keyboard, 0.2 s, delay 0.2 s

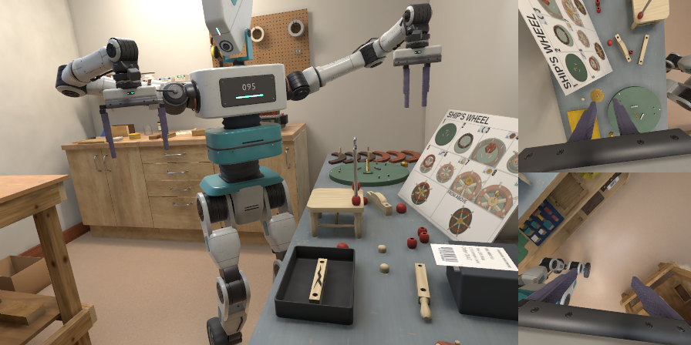R -342 146 920, 0 100 0, -92 0 -39, 128. L 487 105 1091, 0 100 0, -96 0 28, 39. Base. Camera 392, -2 25 97, 100 9 0

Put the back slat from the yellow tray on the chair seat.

R> a1 w1 L> s1 B 0 0 -0.1
